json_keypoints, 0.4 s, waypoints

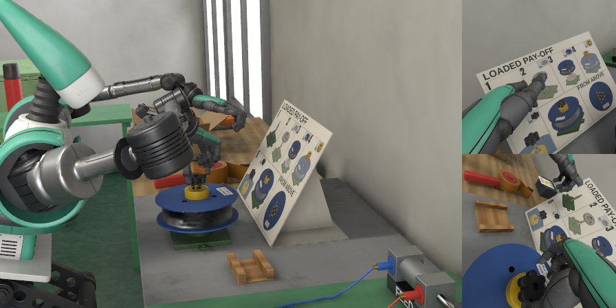R 437 3 156, 2 0 -100, 72 70 1, 44, tips 15 6 124, 15 86 125, 6 43 74, -10 40 66, -21 39 60. L 554 207 195, 11 -48 -87, -92 29 -27, 0, tips 64 -96 80, 23 -80 105, 5 -84 111, -14 -78 106, -32 -69 91. Base. Camera 149 -1483 629, 23 93 -27, 97 -25 -4
{"right": {"points": [435.2, 3.6, 276.4, 414.3, -18.7, 156.1, 459.9, 25.5, 156.8], "thumb": [15.1, 6.2, 124.3], "index": [14.7, 86.1, 125.5], "middle": [6.2, 43.3, 73.7], "ring": [-9.9, 40.3, 65.9], "little": [-21.2, 39.4, 59.5]}, "left": {"points": [541.0, 264.5, 299.6, 545.0, 209.7, 192.4, 563.4, 204.0, 197.9], "thumb": [64.2, -95.5, 80.1], "index": [22.5, -79.8, 104.5], "middle": [4.7, -83.8, 111.5], "ring": [-13.6, -77.9, 105.7], "little": [-31.9, -68.7, 90.8]}, "base": [0.0, 0.0, 0.000]}

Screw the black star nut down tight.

{"right": {"points": [449.6, 46.5, 275.8, 429.5, 25.0, 155.5, 473.5, 67.6, 156.1], "thumb": [14.7, 7.9, 125.0], "middle": [6.3, 43.3, 73.8], "ring": [-10.0, 40.4, 65.5], "little": [-20.9, 39.4, 59.7]}, "left": {"points": [541.2, 264.8, 299.3, 545.2, 210.0, 192.2, 563.6, 204.2, 197.7], "thumb": [64.3, -95.5, 80.1], "index": [22.5, -79.9, 104.6], "middle": [4.6, -83.9, 111.5], "ring": [-13.6, -77.8, 105.2], "little": [-31.9, -68.8, 90.7]}, "base": [0.2, 0.0, 0.000]}
